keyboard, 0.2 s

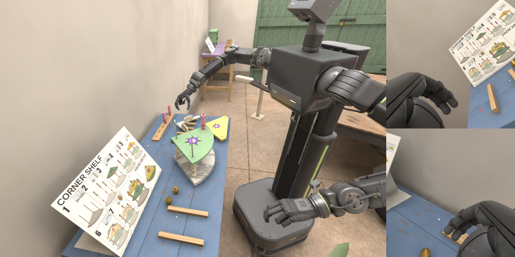R -80 521 1004, -1 87 -49, -100 0 1, 43, tips 12 12 105, 20 67 106, 5 67 105, -8 33 55, -18 33 50. L 219 552 322, -50 86 -3, 86 50 4, 36, tips 13 -15 104, 20 -63 105, 5 -63 105, -9 -34 56, -18 -33 50. Base. Camera 729, -2 55 83, 100 4 0

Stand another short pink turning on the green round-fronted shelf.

R> a28 f17 w34 k1 e8
